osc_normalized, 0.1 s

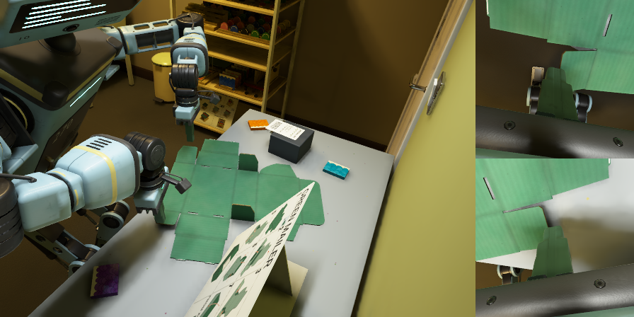R 435 -221 56, 9 3 -99, 2 -100 -3, 0. L 426 123 62, 8 -7 -99, -3 -100 6, 0. Base. Camera 660 -774 705, -6 79 -62, 99 14 7

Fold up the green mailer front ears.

[0.000, 0.000, -0.087, -0.017, 0.001, 0.024, 1.00, -0.004, -0.004, -0.078, 0.039, 0.002, 0.031, 1.00, 0.000, 0.000, 0.000]
